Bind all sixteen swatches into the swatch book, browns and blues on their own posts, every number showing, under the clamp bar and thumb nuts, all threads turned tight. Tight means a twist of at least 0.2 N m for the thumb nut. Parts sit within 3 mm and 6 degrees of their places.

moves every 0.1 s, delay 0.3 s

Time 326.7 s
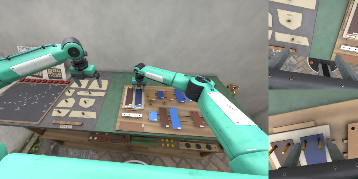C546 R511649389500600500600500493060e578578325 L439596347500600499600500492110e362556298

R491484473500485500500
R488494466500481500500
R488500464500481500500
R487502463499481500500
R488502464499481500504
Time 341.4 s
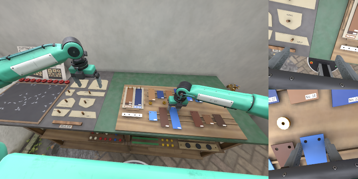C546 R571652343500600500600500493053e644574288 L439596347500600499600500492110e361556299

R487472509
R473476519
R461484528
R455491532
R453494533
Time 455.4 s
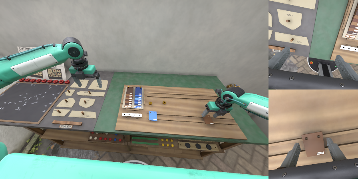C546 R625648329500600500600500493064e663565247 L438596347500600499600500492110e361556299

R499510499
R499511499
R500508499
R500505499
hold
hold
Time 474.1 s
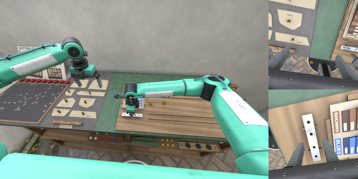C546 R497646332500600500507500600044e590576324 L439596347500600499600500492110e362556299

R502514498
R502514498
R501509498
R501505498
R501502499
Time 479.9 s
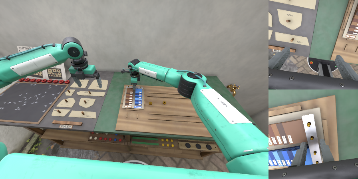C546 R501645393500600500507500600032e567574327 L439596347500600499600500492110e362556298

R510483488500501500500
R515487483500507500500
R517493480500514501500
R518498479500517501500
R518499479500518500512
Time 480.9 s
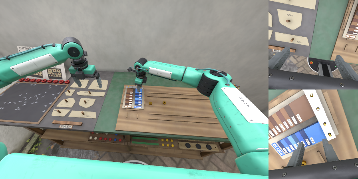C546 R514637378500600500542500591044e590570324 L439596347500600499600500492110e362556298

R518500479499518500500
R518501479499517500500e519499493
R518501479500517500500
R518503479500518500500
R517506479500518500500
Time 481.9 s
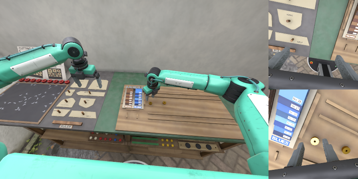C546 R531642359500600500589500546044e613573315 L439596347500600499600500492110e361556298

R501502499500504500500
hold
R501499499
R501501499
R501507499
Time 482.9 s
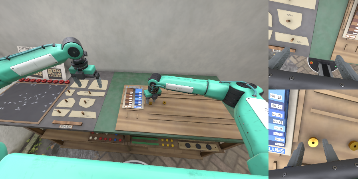C546 R532650357500600500595500532044e613577314 L439596347500600499600500492110e361556298

hold
R500500499500500500468
hold
hold
R501499499
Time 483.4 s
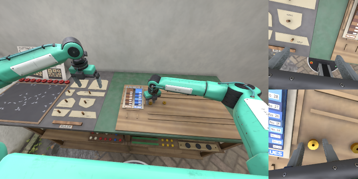C546 R532652357500600500595500532037e613578314 L439596347500600499600500492110e361556298

R501498499
R501494499
R501487499500501500500
R500475499500504500500
R497466501500506500500
R485465510500507500500
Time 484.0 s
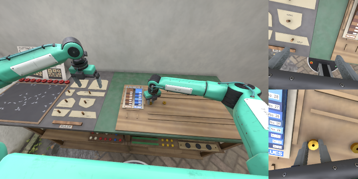C546 R532651357500600500595500532024e613577314 L439596347500600499600500492110e361556298

R472472520500507500500
R462483528500507500500
R458493532500508500500
R457498532501508500500
R456499532501508500500
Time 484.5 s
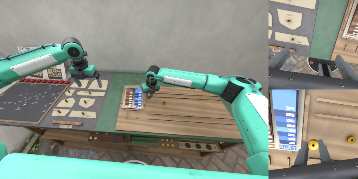C546 R524636364500600500598500521024e603571320 L439596347500600500600500492110e361556299

R456499532501507501500
R458499532501507501500
R462501529502508500500
R468502524502508500500
R480504515501507500500
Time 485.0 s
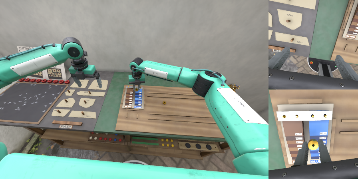C546 R501635381500600499600500507024e574572327 L439596347500600499600500492110e362556298

R490505508501507500500
R497504503
hold
hold
hold
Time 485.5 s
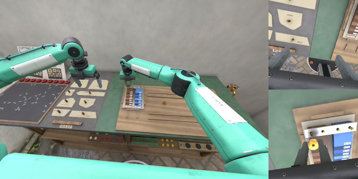C546 R489637390500600500600500494024e558572327 L439596347500600499600500492110e362556299

R501499500
R502499502
R502499504500501501500
R501499505
R501499505
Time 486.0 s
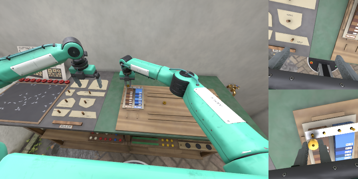C546 R488638391500600500600500494024e557572327 L439596347500600499600500492110e362556298

R501500504
R502500502
R501501501
R502502500
R501503499
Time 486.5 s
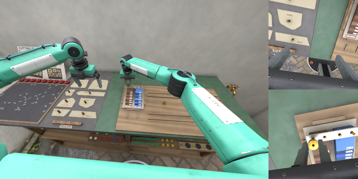C546 R489638394499600500600501493024e554573326 L439596347500600499600500492110e362556298

R501504498
R501504498
R501503498
R501501499
R501500499
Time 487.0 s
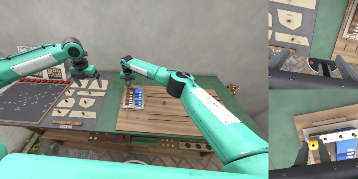C546 R489640394500600500600500493023e553574326 L439596347500600499600500492110e362556298

R501501499
hold
R501503499
hold
R501499499
hold
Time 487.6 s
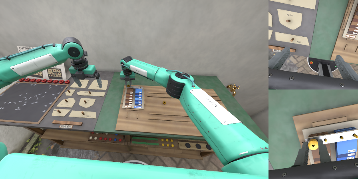C546 R489641394500600500600500493023e553574326 L439596347500600500600500492110e362556299

hold
hold
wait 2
R501499499501522500500
R501499499501544500500
R501499499500553500500
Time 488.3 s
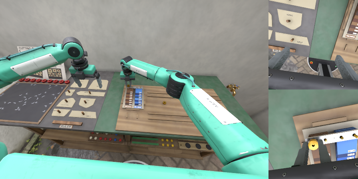C546 R489641394500600500600500493023e553574326 L439596347500600499600500492110e362556299

R501499499500555501500
R501499499501555501500
R501499499501555500500
R501499499500555500500
R500499499500555500500
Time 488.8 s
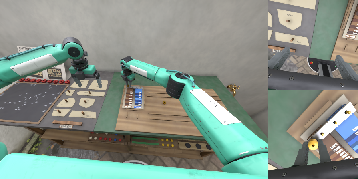C546 R489641394499600500564500423023e554575326 L439596347500600499600500492110e362556299

R500499499501555500500
R500499499501551501500
R501499499500532501500
R501499499500513501500
hold
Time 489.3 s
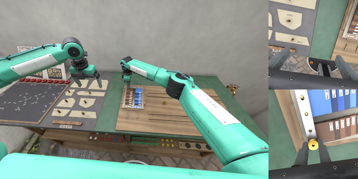C546 R489641394500600500471500404023e553575326 L439596347500600499600500492110e362556299

hold
R501499499500477500510
R501499499500454500509
R500499499500444500500
R500499498500443500500
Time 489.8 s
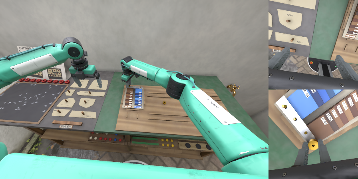C546 R489641394499600500455500411023e553575326 L439596347500600499600500492110e362556299

R501499498500442500500
R502499499501443500500
R501499499501444500500
R501498498500444500500
R501498498500444500500
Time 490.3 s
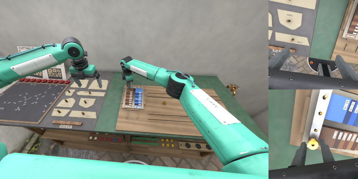C546 R489641394500600500552500415032e554574326 L439596347500600499600500492110e362556298

R501499499500444500500
R501499499500444500500
R501499499500443500500
R501499498500443500500
R501499498500444500500
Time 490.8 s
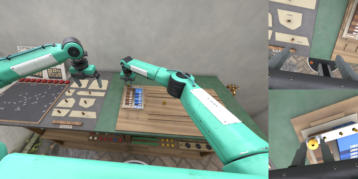C546 R489641394500600500600500500032e553574326 L439596347500600499600500492110e362556298

R501498498500444500500
R501499499500443500500
R501499499500443500500
R501499498500443500500
R501498498500443500500
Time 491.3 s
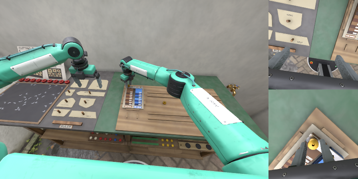C546 R489641394500600500552500586032e553573326 L439596347500600499600500492110e362556298

R501499499500444500500
R501499499500444500500
R501499498500444500500
R501498498500443500500
R501499499500444500500
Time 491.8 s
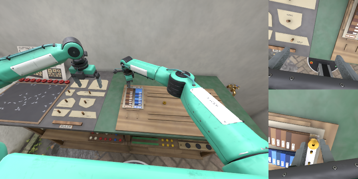C546 R489641394500600500454500589032e553572326 L439596347500600499600500492110e362556298

R501499499500444500500
R501499498500443500500
R501498498500443500500
R501498499500451500480
R501499499500489500500
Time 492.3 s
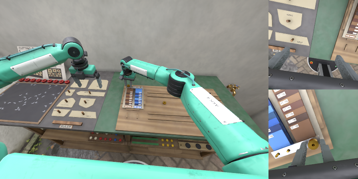C546 R489641394499600500400499506032e553572326 L439596347500600499600500492110e362556298

R501499498500530500500
R501499498500553500500
R501499498500557500500
R501499498500556500500
R501499498500556500500
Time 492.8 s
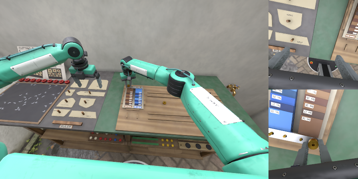C546 R489641394499600500401499486025e553572326 L439596347500600499600500492110e362556298

R501499498500557500500
R501499498500557500500
R501499498500556500500
R501499498500557500500
R501499498500557500500
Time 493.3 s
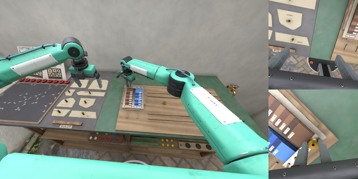C546 R489641394500600500437500578025e553572326 L439596347500600499600500492110e362556298

R501499498500557500500e496506498
R501499499500556500500
R501499499500556500500
R501499499501557500500
R501499499501557500500
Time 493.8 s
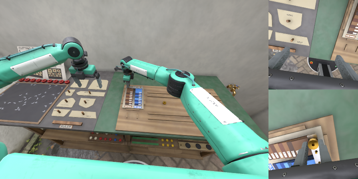C546 R489641394500600500534500594025e553573326 L439596347500600499600500492110e362556298

R501499499501557501500
R501499499501557500500
R501499499500556500500
R501499499500556501500
R501499499500556500500
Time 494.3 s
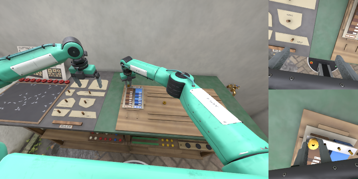C546 R489641394499600500598500519025e553574326 L439596347500600499600500492110e362555299

R501499499500557500500
R501499499501557500500
R501499499501557500500
R501499499500556501500
R501499499500557501500
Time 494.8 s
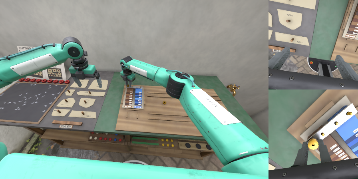C546 R489641394500600500567500426025e553574326 L439596347500600499600500492110e362556299

R501499499501557500500
R501499498501553500500
R501499498500533500500
R501499498500513500500
hold
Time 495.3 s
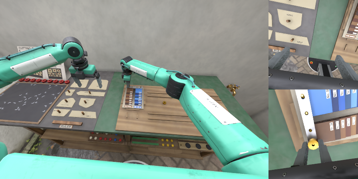C546 R489641394500600500471500404025e553575326 L439596347500600499600500492110e362556299

hold
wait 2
R501499498500477500510
R501499498500454500507
R501499499500445500500
R502499499500444500500
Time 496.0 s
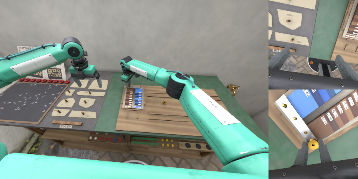C546 R489641394500600500456500410025e553575326 L439596347500600499600500492110e362555298

R501499499500444500500
R501498499500444500500
R501498499500443500500
R501498498500443500500
R501499498500444500500
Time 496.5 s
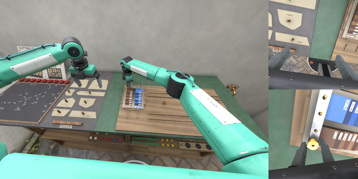C546 R489641394500600500552500414032e553574326 L439596347500600499600500492110e362555298

R501499499501444500500
R501499499500443500500
R501499498500444500500
R501499498500444500500
R502499498500444500500
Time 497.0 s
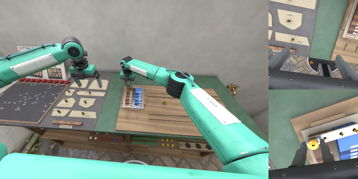C546 R488641394500600501600500500032e553573326 L439596347500600499600500492110e362555298

R501498499500443500500
R501499499500443500500
R501499498500444500500
R501499498500444500500
R501498499500444500500
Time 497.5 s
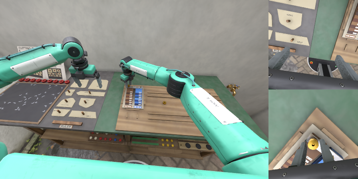C546 R489641394500600500551500586032e553573326 L439596347500600499600500492110e362555298

R501499499500443500500
R501499498500444500500
R501499498500444500500
R501498499500444500500
R501498499500444500500
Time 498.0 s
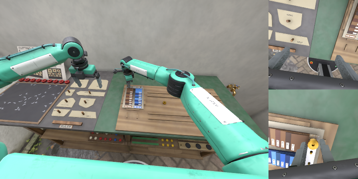C546 R489641394500600501453499588032e553572326 L439596347500600499600500492110e362555298

R501499498500444500500
R501499498500443500500
R502499499500443500500
R501498499500451499480
R501499498500489499500
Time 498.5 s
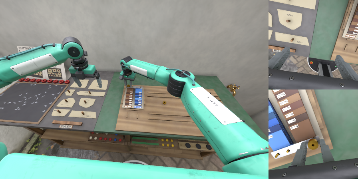C546 R489641394499600500400499506032e554572327 L439596347500600499600500492110e362555298

R501499498500530500500
R501499498500552501500
R501499498500556500500
R501499498500556500500
R501499498501557500500
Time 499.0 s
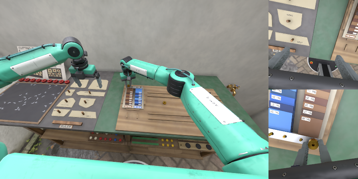C546 R489641394500600500401500486025e553572326 L439596347500600499600500492110e362555298

R501499498501557500500
R501499498500556501500
R501499498500556501500
R501499499500557501500
R501499499501557500500
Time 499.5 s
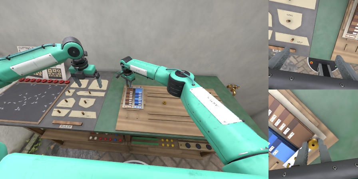C546 R489641394500600500437500578024e553572326 L439596347500600499600500492110e362555298

R501499499501556500500e495506499
R501499499500557500500
R501499499500557501500
R501499499501556501500
R501499499501556500500
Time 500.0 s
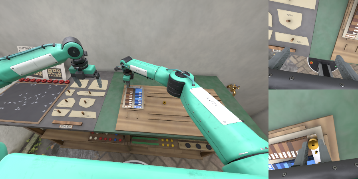C546 R489642394500600500534500594024e553573326 L439596347500600499600500492110e362556299

R501499499500557500500
R501499499500557500500
R501499499500556500500
R501499499500556500500
R501499499501556500500
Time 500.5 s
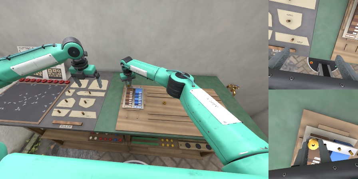C546 R489642394500600500598500519024e553574326 L439596347500600499600500492110e362556299

R501499499501557500500
R501499499500556500500
R501499499500557501500
R501499499500557501500
R501499499500556500500
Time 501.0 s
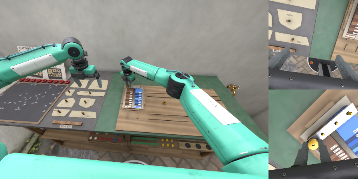C546 R489642394500600500567500426024e553575326 L439596347500600499600500492110e362556299

R501499499500556500500
R501499499501553500500
R501499498501533500500
R501499498500513500500
hold
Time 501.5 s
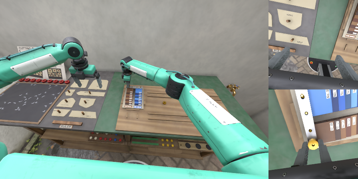C546 R489642394500600500472500404024e553575326 L439596347500600499600500492110e362556299

hold
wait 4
R502499497
hold
hold
R501499498
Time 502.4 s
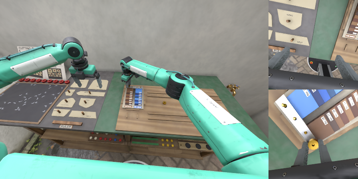C546 R489642394500600500453500412024e553575326 L439596347500600499600500492110e362556298

R500499498500488500510
R500499498500466500509
R501499498500450500500
R502498499500445500500
R502498499500444500500
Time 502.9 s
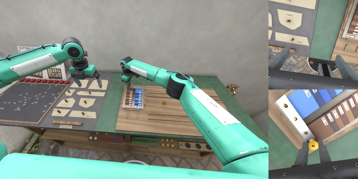C546 R489642394500600500465500406034e553575326 L439596347500600499600500492110e362556298

R501499499500444500500
R501499499500443500500
R501499499500443500500
R501498498500443500500
R501498498500443500500
